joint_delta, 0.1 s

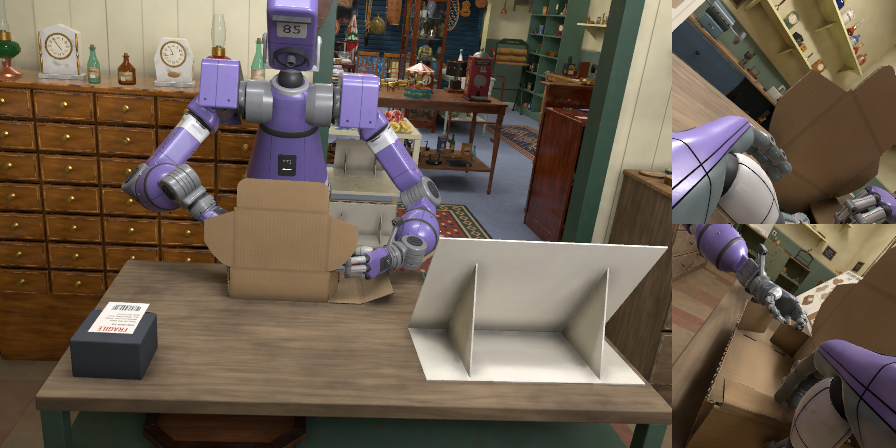R joints 50 37 -27 107 77 -73 -38, 460 -95 62, 5 18 -98, 28 94 19, 41, tips 15 19 125, 23 73 126, 6 76 125, -10 40 65. L joints 27 41 -21 93 141 -39 -20, 467 122 77, -5 -100 -6, -99 5 -8, 43, tips 19 -21 124, 23 -79 125, 9 -79 125, -10 -41 59. Torso joints 447. Base. Camera 1776 22 630, -94 7 -33, 5 100 7

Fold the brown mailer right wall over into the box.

R501499499499500499501498t500502500i500500500m500499500r500500500 L500500496496498502502509t496507500i500498500m498497500r500499501 B500500500
